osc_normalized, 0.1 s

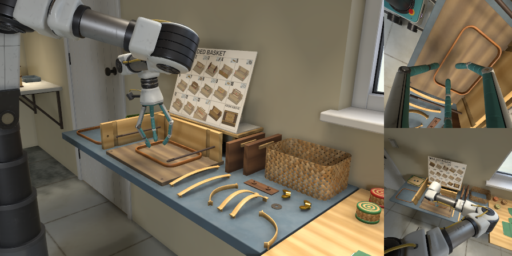R 443 -202 88, 9 -2 -100, 99 -8 9, 48, tips 0 -33 200, 26 14 199, -25 15 199. Base. Camera -317 -1084 483, 70 65 -28, 68 -73 0

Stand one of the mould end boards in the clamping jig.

[0.030, -0.130, 0.053, -0.008, 0.008, 0.134, 0.47, 0.000, 0.000, 0.000, 0.000, 0.000, 0.000, 0.000, 0.000, 0.000, 0.000, 0.000, 0.000]
